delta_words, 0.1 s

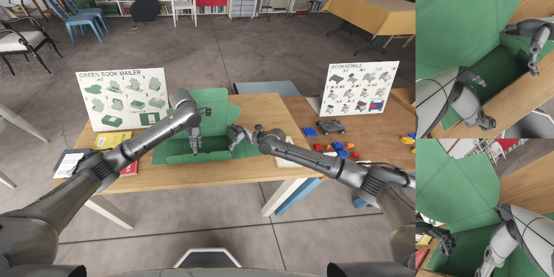R 75 623 508, -90 41 -16, -7 23 97, 104, tips 6 -40 114, 25 142 112, 6 143 112, -11 143 109. L -45 585 428, 12 81 -57, -1 -58 -82, 91, tips 11 -4 134, 25 -98 135, 7 -125 132, -12 -99 131. Base. Head 0 50. Camera 681, 0 77 64, 100 0 0

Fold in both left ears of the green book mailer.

R left 1 down 6 near 1 tipaway 2t500501501i499499500m500500500r500499500 L left 11 up 21 away 4 tipaway 6 ccw 1 close 9t500501500i500499500m499524504r500499500 B500500500 E499500
